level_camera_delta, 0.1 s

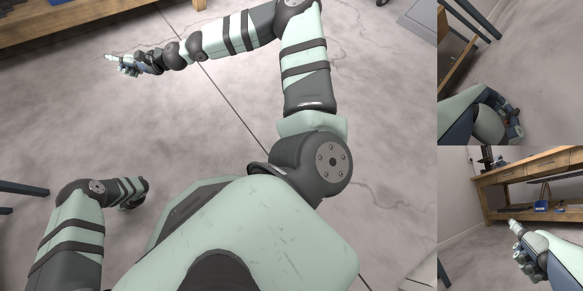R -302 396 396, -71 51 -48, -59 -7 80, 0, tips 55 80 67, 19 34 50, 5 31 48, -10 29 45. L -415 856 79, -1 100 1, 98 1 22, 1, tips 14 -28 91, 15 -47 92, 5 -37 62, -8 -34 56. Base. Head -40 66. Camera 853, 0 91 41, 100 0 0

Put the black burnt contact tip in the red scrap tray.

R500500500500500500500t499500500i500504498m500505497r500502497 L501502500500500500499t501497498i501503498m500500497r500500497 B500500500
